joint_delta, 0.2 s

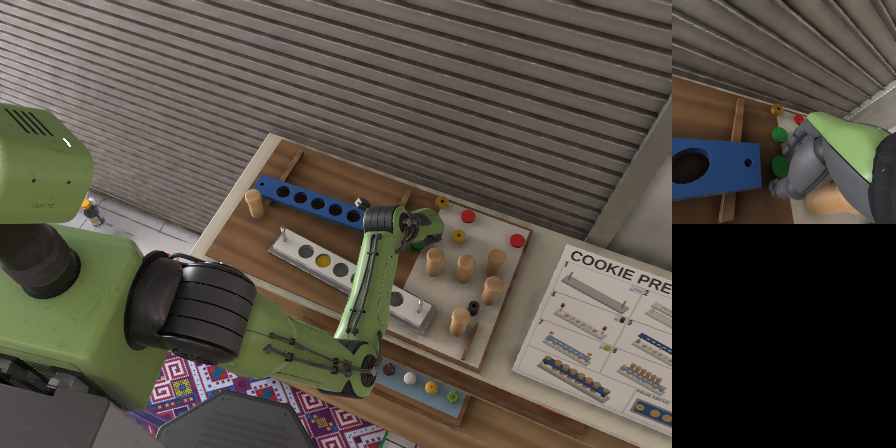R joints 7 25 90 -70 45, 509 -386 24, 0 0 -100, 74 -67 0, 25, tips 15 19 124, 15 74 126, 6 43 74, -10 40 66. Torso joints 803. Base. Camera -185 -423 1210, 50 16 -85, 24 -97 -4

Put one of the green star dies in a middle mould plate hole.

R500500499500500495t500505500i500494500m500500500r500500500 B500500500
